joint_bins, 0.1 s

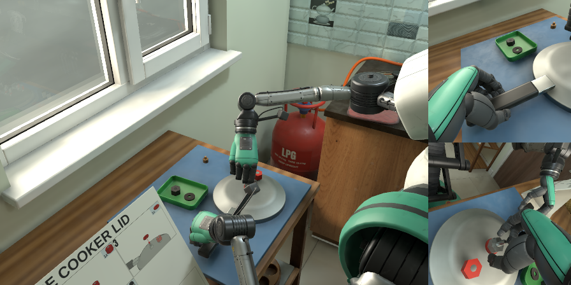R joints 93 26 -91 69 124 -81 -86, 511 -44 79, 0 1 -100, -57 82 1, 23, tips 15 20 124, 15 73 125, 6 44 74, -10 40 66, -21 39 59. L joints 13 40 -17 128 30 -70 53, 477 145 45, 9 -40 -91, -99 -13 -4, 26, tips 15 -25 124, 20 -66 126, 4 -66 125, -12 -65 122, -28 -63 109. Torso joints 230. Base. Camera -2 690 819, 54 -62 -56, -76 -64 -3

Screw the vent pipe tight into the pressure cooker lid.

132 109 119 104 128 104 88 59 128 128 128 128 128 128 128 128 128 128 128 128 128 128 128 127 128 128 128 128 129 128 29 128 128 128 128 128 128 128 128 128 128 128 128 128 128 128 129 128 128 128
